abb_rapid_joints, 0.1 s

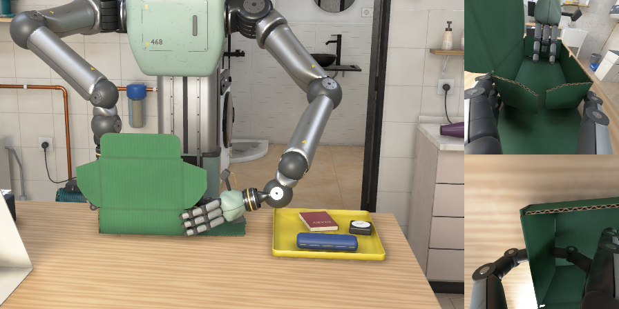R joints 87 22 -121 93 -58 -5 69, 502 -117 33, 1 0 -100, -3 100 0, 24, tips 0 -22 128, 23 97 134, 0 20 129, -23 97 134. L joints 40 42 -74 68 -37 48 110, 502 97 37, 1 -96 -26, -100 -1 2, 126, tips 0 80 143, 23 -78 144, 0 -78 145, -23 -76 146. Torso joints 892. Base. Camera 2025 313 595, -97 -7 -25, -7 100 1
T_ROB_R: MoveAbsJ [87.3,21.8,-120.8,93.0,-57.7,-5.0,69.2], vmax, fine, tool0;
T_ROB_R: g_MoveTo 24.1;
T_ROB_R: Set_thumb [0.0,-21.5,128.1];
T_ROB_R: Set_index [23.0,96.9,134.2];
T_ROB_R: Set_middle [0.0,20.3,129.2];
T_ROB_R: Set_ring [-23.0,96.6,134.2];
T_ROB_L: MoveAbsJ [40.3,41.8,-73.7,68.0,-36.7,48.1,109.9], vmax, fine, tool0;
T_ROB_L: g_MoveTo 126.1;
T_ROB_L: Set_thumb [0.0,80.3,142.9];
T_ROB_L: Set_index [23.0,-78.1,144.1];
T_ROB_L: Set_middle [0.0,-77.8,145.0];
T_ROB_L: Set_ring [-23.0,-76.4,145.6];
Set_torso [891.8];
Set_base [0.0,0.0,0.0];

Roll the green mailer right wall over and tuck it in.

T_ROB_R: MoveAbsJ [87.0,23.5,-121.3,96.7,-55.5,-10.6,69.7], vmax, fine, tool0;
T_ROB_R: g_MoveTo 6.9;
T_ROB_R: Set_thumb [0.0,-18.0,127.3];
T_ROB_R: Set_index [23.0,97.6,132.6];
T_ROB_R: Set_middle [0.0,13.3,127.2];
T_ROB_R: Set_ring [-23.0,94.7,135.1];
T_ROB_L: MoveAbsJ [40.3,42.0,-73.9,68.0,-36.3,47.8,108.9], vmax, fine, tool0;
T_ROB_L: g_MoveTo 125.5;
T_ROB_L: Set_thumb [0.0,74.4,145.7];
T_ROB_L: Set_index [23.0,-74.5,145.7];
T_ROB_L: Set_middle [0.0,-77.1,145.3];
T_ROB_L: Set_ring [-23.0,-76.3,145.6];
Set_base [0.1,0.0,0.0];
